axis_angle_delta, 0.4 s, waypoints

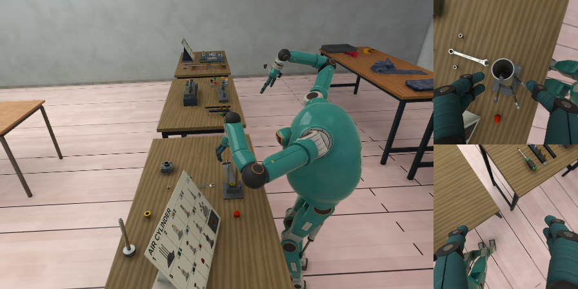R 329 -422 344, 41 -8 -91, -18 -98 1, 126, tips 0 -75 146, 12 74 147, -12 74 147. L 396 210 201, 14 -23 -96, -85 -53 0, 71, tips 0 44 145, 12 -44 146, -12 -44 146. Base. Camera 69 1298 940, 29 -81 -51, -95 -32 -3

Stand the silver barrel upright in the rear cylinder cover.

right position: 0.0 0.0 0.0; rotation: 0.87 0.39 0.32 0.1; thumb: 0.0 0.0 0.0; index: 0.0 0.0 0.0; middle: 0.0 0.0 0.0
left position: 2.3 -2.2 -1.1; rotation: 0.48 0.37 0.80 20.3; gripper: 7.1; thumb: 0.0 0.0 0.0; index: 0.0 0.0 0.0; middle: 0.0 0.0 0.0
base: 0.0 0.0 0.0
